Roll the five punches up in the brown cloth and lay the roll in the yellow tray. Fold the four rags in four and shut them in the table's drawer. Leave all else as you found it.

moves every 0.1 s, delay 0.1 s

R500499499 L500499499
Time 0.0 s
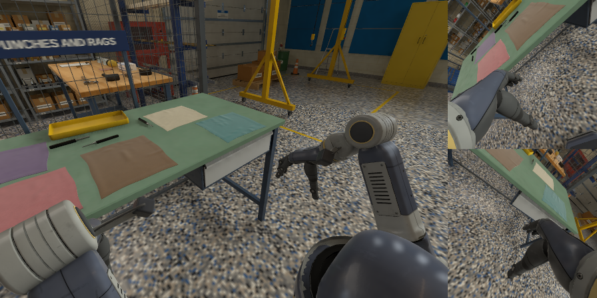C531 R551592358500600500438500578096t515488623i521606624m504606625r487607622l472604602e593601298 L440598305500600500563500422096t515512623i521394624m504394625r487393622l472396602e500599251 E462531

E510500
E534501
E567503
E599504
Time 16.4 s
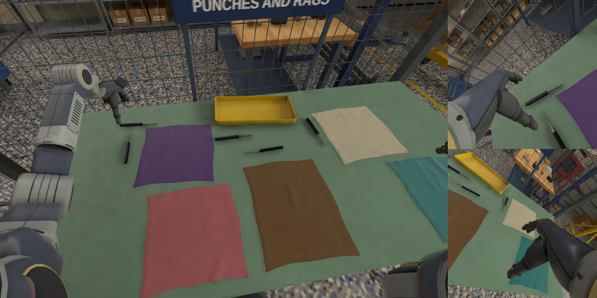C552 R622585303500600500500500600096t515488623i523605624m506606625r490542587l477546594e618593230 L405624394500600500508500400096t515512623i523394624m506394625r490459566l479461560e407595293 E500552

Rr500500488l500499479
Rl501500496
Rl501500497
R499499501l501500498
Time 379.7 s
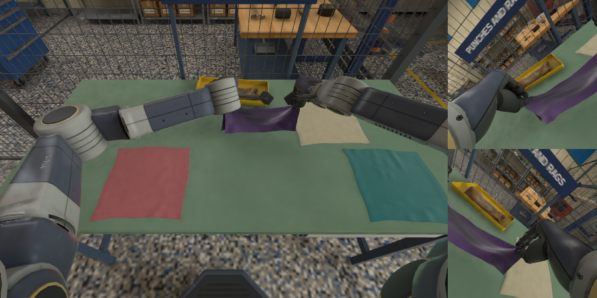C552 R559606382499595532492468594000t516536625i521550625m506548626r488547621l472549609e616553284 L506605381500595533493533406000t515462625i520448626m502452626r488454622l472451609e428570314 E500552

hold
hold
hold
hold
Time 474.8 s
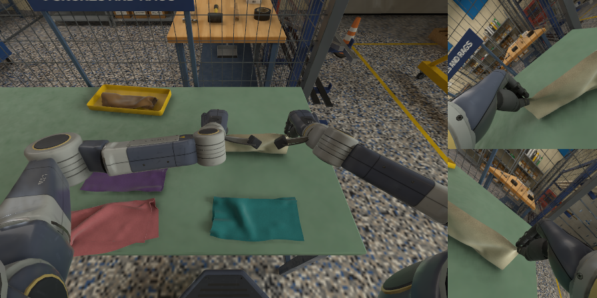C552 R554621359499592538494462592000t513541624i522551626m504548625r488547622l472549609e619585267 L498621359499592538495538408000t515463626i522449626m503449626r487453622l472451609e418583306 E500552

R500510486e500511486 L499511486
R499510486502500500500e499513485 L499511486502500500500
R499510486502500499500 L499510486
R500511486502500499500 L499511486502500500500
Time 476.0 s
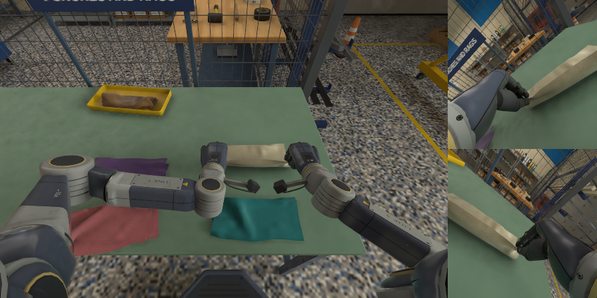C552 R554635342500589546494454588000t513541624i522551626m504549625r488547622l472549609e615599243 L498635342500589546495546412000t515463626i522449626m503449626r487453622l472451609e418594301 E500552

R500509485503500500500 L499510485
R500509485502500500500e499499485 L499509485502500500500
R500509486502500500500e503494491 L499509486503500500500
R500508486502500500500e502495490 L499508486503500500500
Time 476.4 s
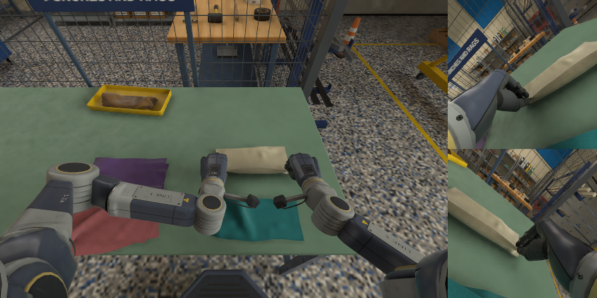C552 R554640337500587550494450587000t513541624i522551626m504549625r488547622l472549609e614600235 L497640337500587550495550414000t515463626i522449626m503449626r487453622l472451609e419597299 E500552

R500507486502500500500e501496489 L499507487
R500505487502500500500e501496490 L499505487502500500500
R500503489502499500500e502495492 L499504488
R500502490e502495495 L499503490502500500500
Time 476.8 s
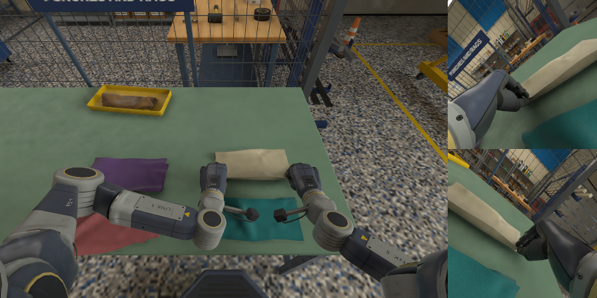C552 R555642332500585552495448585000t513541624i522551626m504549625r488547622l472549609e614598230 L497642332500585552495552415000t515463626i522449626m503449626r487453622l472451609e420600298 E500552

R500502492501500500500e503495498 L499502492
R500501495e501498500
Re500499501 L500500498
hold
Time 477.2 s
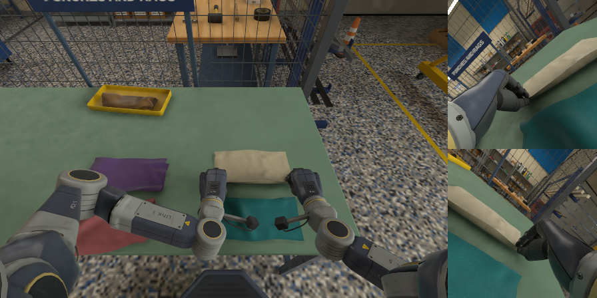C552 R555642330499585553494447584000t513541624i522551626m504549625r488547622l472549609e615597229 L497643330500584554495554416000t515463626i522449626m503449626r487453622l472451609e421601298 E500552

hold
R499500499
hold
Rt503509497i499494497m500500499r499502500l500502500 Lt501487496i499507498m501502498r500498500l500498500
Rt503498499i500504500m500507500r499511501l499507501 Lt500497498i499496500m500493499r500493500l499493501
Rt502486500i500514501m499520503r499520501l499518501 Lt500509499i499486501m500487500r499483501l499482501
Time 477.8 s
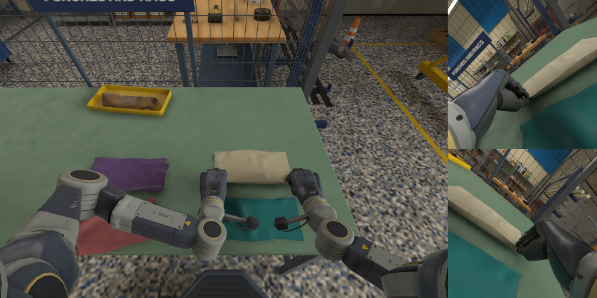C552 R555643330500585553494447584000t513541624i522550625m504549625r487548621l472550609e615597229 L497643330500584553495553416000t515463626i522449626m504449626r487452621l472450609e421601298 E500552

Rt502482501i500520501m500515501r500516500l500520500 Lt500513499i500482500m500485500r500480501l501483500
Rt501485500i500517499m501511499r501509499l501512499 Lt500514500i500484499m500488500r501487500l501486499
Rt500493500m501506499r501507499l501506499 Lm500492500r501492499l501494499
Rl501503499 Lm500496500r500496499l500495499
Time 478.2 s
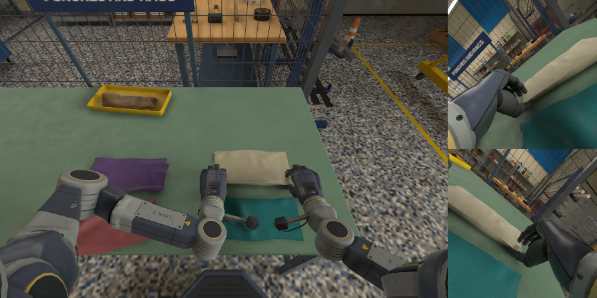C552 R555643330499585553494447584026t515526624i521568626m504566625r487566621l472569610e615597229 L497643330500584554495553416027t515474625i521432626m504433625r487433622l472431610e421601298 E500552

Rt500497500m500503500 Lr500497500l500497500
hold
Rl500501500 Lt500503500
Rt500497501
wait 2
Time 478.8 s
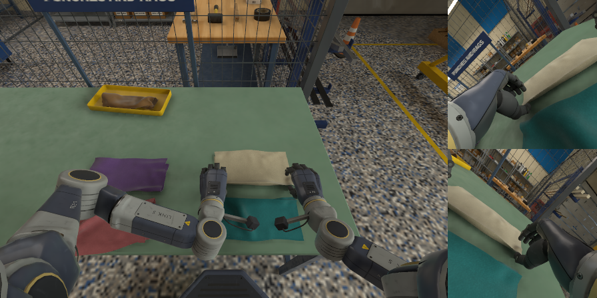C552 R555643330499585553494447584030t515525624i521570625m504570625r488571621l473572609e615597229 L497643330500584553495553416031t515476624i521430626m504430626r488430622l472427609e421601298 E500552

hold
Lt499503500
Rt500496501
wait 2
R500491496498500499500e510488511 L500491495498500501500
R500482493494499499500e517477518 L500481492494501501500t500503501e498494504
R499476492490499500500t500499500e519471525 L499475492490501500500t500500501e495491503
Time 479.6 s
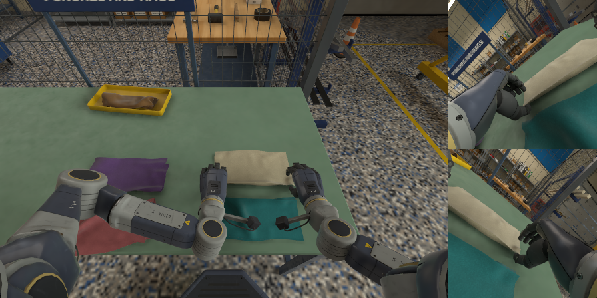C552 R555639328500587550493450587034t515521625i521570625m504570625r488571621l473572609e619592233 L498639328499587550494550413034t514478624i521430626m504430626r488430622l472427609e421599299 E500552

R498474493486500500500t500502499e518467532 L498474493486500500500t501498500e494493502
R497475495484500499500e516463539 L497476495484500500500e495495501
R497478496484499500500e512460540 L496478497484500500500e496495501
R497481497485499500500 L496480497486500500500
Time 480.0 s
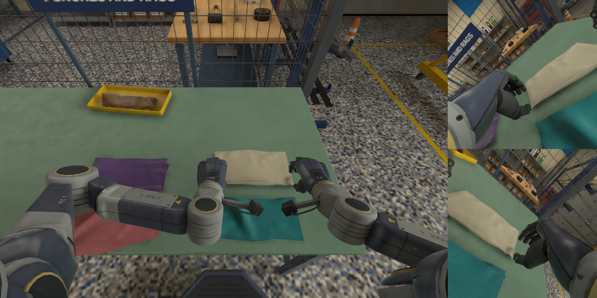C552 R554628325500596527492474596032t515523624i521570625m504570625r488571621l473572609e626576248 L496628325500597526494526404032t515476624i521430626m504430626r488430622l472427609e418597299 E500552

R497484497487500500500 L497483497488501500500
R498490497 L498490498493501500500
R499496498498500500500 L499496498
hold
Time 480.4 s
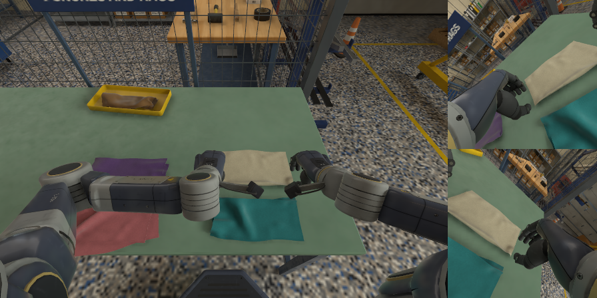C552 R554625324500598518492482598032t515523624i521570625m504570625r488571621l473572609e627566255 L496624324500598518493517402031t515476624i521430626m504430626r488430622l472427609e418596299 E500552

hold
hold
R499500499 L499500500
L499500500
R498500499 L499501500
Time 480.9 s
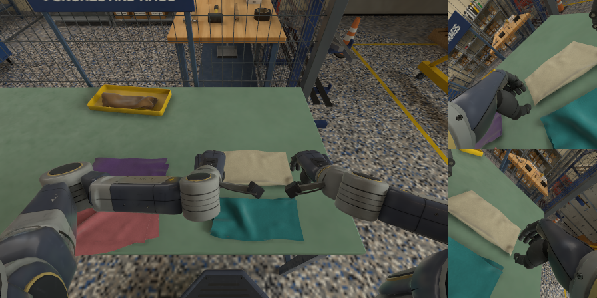C552 R554625324500598518492482598032t515523624i521570625m504570625r488571621l473572609e627566256 L496625324500598518493518402031t515476624i521430626m504430626r488430622l472427609e418596300 E500552

hold
R499500499
hold
L499499499
B498500500
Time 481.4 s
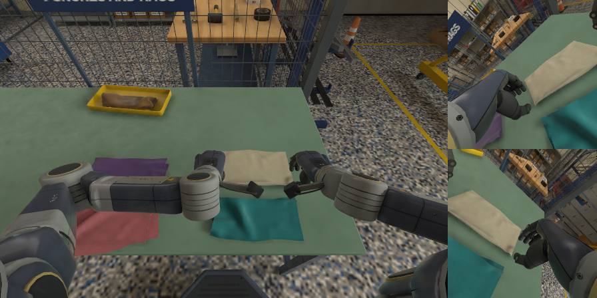C552 R553625324500598518492482598032t515523624i521570625m504570625r488571621l473572609e627567256 L496625324500598518493518402031t515476624i521430626m504430626r488430622l472427609e418596299 E500552

B490500500
B479501500
B469501500
B459502500
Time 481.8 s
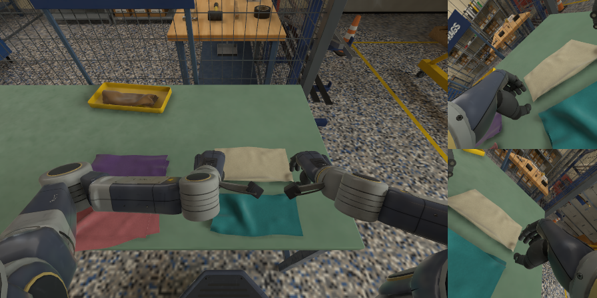C552 R553625323500598517492483598032t515523624i521570625m504570625r488571621l473572609e627567254 L496625323500598517493517402031t515476624i521430626m504430626r488430622l472427609e418596298 E500552

B451502500
B444502500
B439502500
B436502500
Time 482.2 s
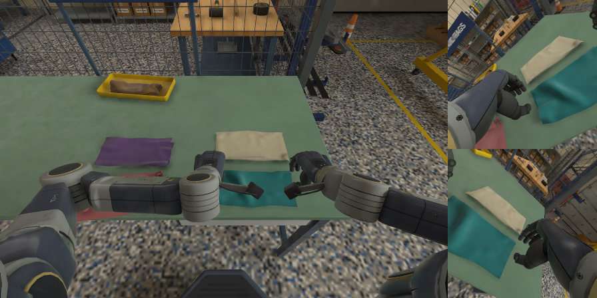C552 R553625324500598518492482598032t515523624i521570625m504570625r488571621l473572609e627567259 L496625324500598518493518402031t515476624i521430626m504430626r488430622l472427609e418596303 E500552

B434502500
B434502500
B436503499
B440503499
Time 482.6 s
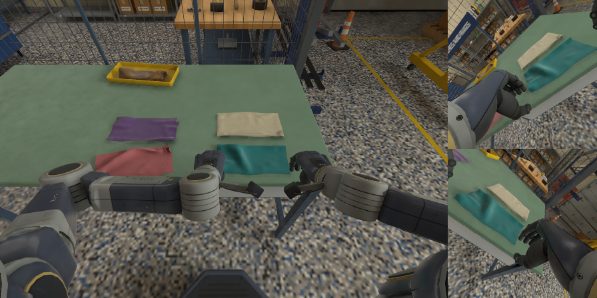C552 R553625324500598518492482598032t515523624i521570625m504570625r488571621l473572609e627567256 L496625324500598518493518402031t515476624i521430626m504430626r488430622l472427609e418596300 E500552

B445502500
B452501500
B461501500
B471501500
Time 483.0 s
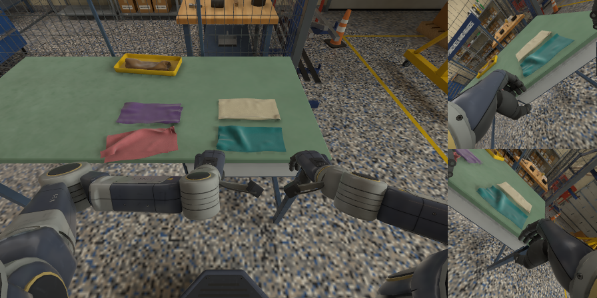C551 R553625325500598518492482598032t515523624i521570625m504570625r488571621l473572609e627567257 L496625325500598518493518402031t515476624i521430626m504430626r488430622l472427609e418596301 E500552

B481501500
B491501500
hold
hold
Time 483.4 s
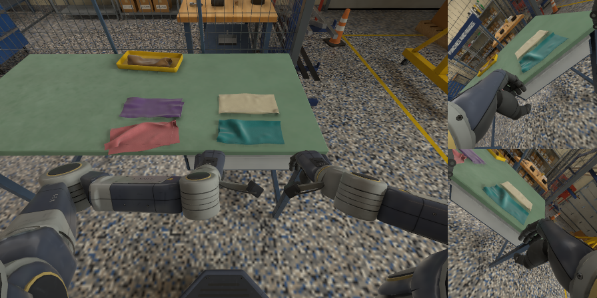C552 R553625325500598518492482598032t515523624i521570625m504570625r488571621l473572609e627567257 L496625325500598518493518402031t515476624i521430626m504430626r488430622l472427609e418596300 E500552

hold
hold
hold
R499500498 L499501498
